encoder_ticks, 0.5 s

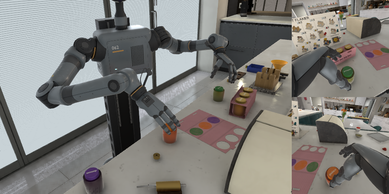R joints 44 50 -34 104 -120 62 -126, 567 -18 115, -4 49 -87, 100 8 0, 90, tips 17 -7 124, 28 100 125, 6 100 125, -17 100 121. L joints -47 47 52 123 -91 63 -166, 355 427 118, 18 -43 -89, -93 -37 -1, 90, tips 17 7 124, 28 -100 125, 6 -100 125, -17 -100 121. Torso joints 668. Base. Camera 1218 -373 587, -82 34 -45, 41 91 -5
2548,2617,1661,3237,684,2755,619,90,17,-7,124,28,100,125,6,100,125,-17,100,121,1514,2581,2640,3443,1009,2764,161,90,17,7,124,28,-100,125,6,-100,125,-17,-100,121,668,0,0,2048

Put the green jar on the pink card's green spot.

2548,2617,1661,3236,684,2755,618,90,17,-7,124,29,100,125,6,100,125,-18,101,121,1516,2577,2620,3447,994,2752,165,73,17,-3,124,27,-90,125,6,-90,125,-16,-91,121,668,0,0,2048
